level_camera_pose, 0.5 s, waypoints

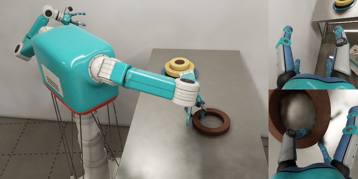R 249 939 1092, 22 96 -16, -80 28 53, 44, tips 0 -29 123, 96 0 108, 0 28 123, -96 0 108. L -394 673 1730, 79 55 27, 49 -29 -83, 126, tips 0 73 123, 73 0 123, 0 -73 123, -73 0 123. Base. Camera 962, -4 57 82, 100 7 0
R562735523522596484420528553044t500500500i500500500m500500500r500500500 L402668683579555527549471417126t500500500i500500500m500500500r500500500 B500500500

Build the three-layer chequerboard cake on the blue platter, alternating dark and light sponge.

R562735523522596484420528553038t500505500i501500500m500495500r499500500
